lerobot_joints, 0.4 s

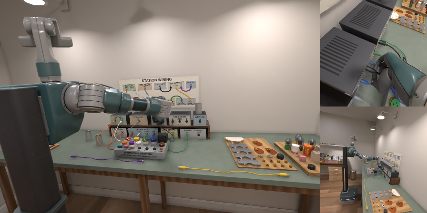R joints 66 43 -71 78 47 -84 134, 668 -278 138, 37 31 -88, 1 -95 -32, 0, tips 13 38 105, 19 57 107, 7 45 63, -10 44 56, -22 42 51. Torso joints 772. Base. Camera -464 -539 529, 96 20 -21, 19 -98 -6
{"j1.pos": 66.3, "j2.pos": 43.4, "j3.pos": -71.4, "j4.pos": 78.0, "j5.pos": 46.8, "j6.pos": -83.8, "j7.pos": 133.5, "grip.pos": 0, "thumb_x.pos": 13.1, "thumb_y.pos": 37.7, "thumb_z.pos": 104.7, "index_x.pos": 18.5, "index_y.pos": 57.1, "index_z.pos": 107.2, "middle_x.pos": 6.7, "middle_y.pos": 44.9, "middle_z.pos": 62.8, "ring_x.pos": -9.9, "ring_y.pos": 43.5, "ring_z.pos": 56.0, "little_x.pos": -22.4, "little_y.pos": 42.3, "little_z.pos": 51.0, "t1.pos": 772.5, "forward.pos": 0.0, "left.pos": 0.0, "turn_left.pos": 0.0}

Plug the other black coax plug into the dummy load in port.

{"j1.pos": 67.2, "j2.pos": 44.4, "j3.pos": -72.8, "j4.pos": 78.7, "j5.pos": 47.7, "j6.pos": -82.5, "j7.pos": 133.6, "grip.pos": 0, "thumb_x.pos": 19.2, "thumb_y.pos": 49.8, "thumb_z.pos": 98.8, "index_x.pos": 21.5, "index_y.pos": 44.2, "index_z.pos": 99.2, "middle_x.pos": 6.7, "middle_y.pos": 43.9, "middle_z.pos": 67.8, "ring_x.pos": -9.9, "ring_y.pos": 43.5, "ring_z.pos": 59.0, "little_x.pos": -22.4, "little_y.pos": 41.3, "little_z.pos": 52.0, "t1.pos": 772.1, "forward.pos": 0.3, "left.pos": 0.0, "turn_left.pos": 0.1}
